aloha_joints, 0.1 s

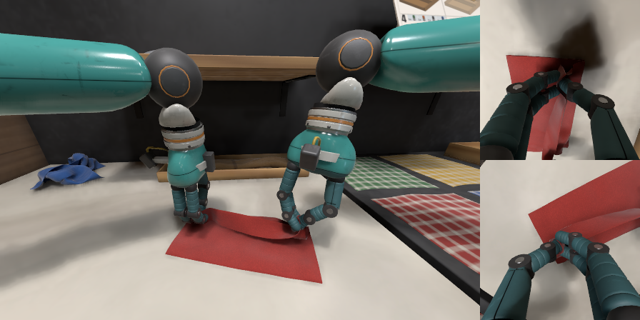R joints 71 55 -64 108 88 -82 14, 401 -126 57, -12 18 -98, 62 78 7, 0, tips 0 -3 145, 12 2 147, -12 4 147. L joints 75 36 -67 96 69 -87 -122, 463 50 34, 10 -3 -99, 96 -26 11, 0, tips 0 8 146, 12 -7 148, -12 -5 147. Torso joints 479. Base. Head -5 22. Camera 200 -8 250, 92 -8 -38, -9 -100 0
[1.314, 0.631, -1.167, 1.682, 1.198, -1.514, -2.123, 0.00, 0.000, 0.008, 0.146, 0.012, -0.007, 0.148, -0.012, -0.005, 0.147, 1.232, 0.955, -1.109, 1.890, 1.539, -1.427, 0.241, 0.00, 0.000, -0.003, 0.145, 0.012, 0.002, 0.147, -0.012, 0.004, 0.147, 0.479, 0.000, 0.000, 0.000, -0.088, 0.386]

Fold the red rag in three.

[1.312, 0.630, -1.167, 1.680, 1.203, -1.516, -2.125, 0.00, 0.000, -0.020, 0.130, 0.012, 0.016, 0.135, -0.012, 0.016, 0.136, 1.226, 0.918, -1.093, 1.754, 1.682, -1.479, 0.140, 0.00, 0.000, 0.022, 0.129, 0.012, -0.018, 0.135, -0.012, -0.017, 0.135, 0.479, 0.000, 0.000, 0.000, -0.087, 0.386]
